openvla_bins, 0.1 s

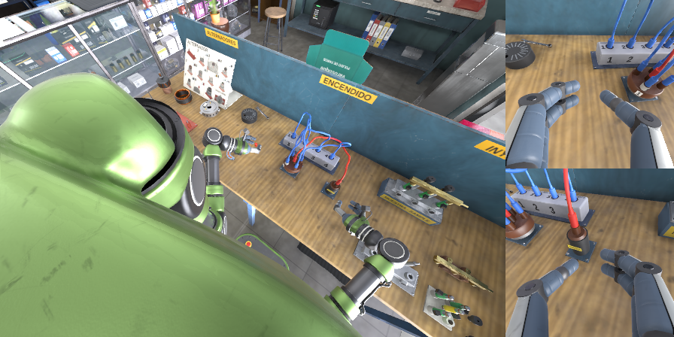R 405 156 731, 18 -43 89, 98 19 -10, 30, tips 0 -25 145, 12 23 146, -12 23 147. L 15 -124 840, 60 -21 78, 68 64 -35, 28, tips 0 23 145, 12 -22 146, -12 -22 147. Base. Camera 827, 0 -48 -88

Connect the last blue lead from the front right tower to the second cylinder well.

done
